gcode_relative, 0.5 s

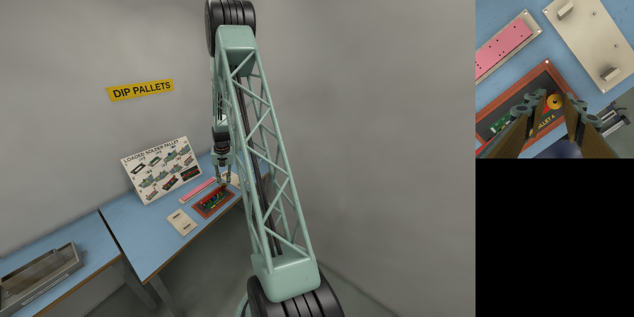R 623 -388 87, 0 0 -100, -71 -71 0, 31. Base. Camera 39 144 803, 55 -62 -56, -75 -66 0

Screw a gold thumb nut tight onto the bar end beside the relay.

G91 G1 X0.1 Y0.4 Z0.1 A-0.5 B0.2 C43.7 S31.4
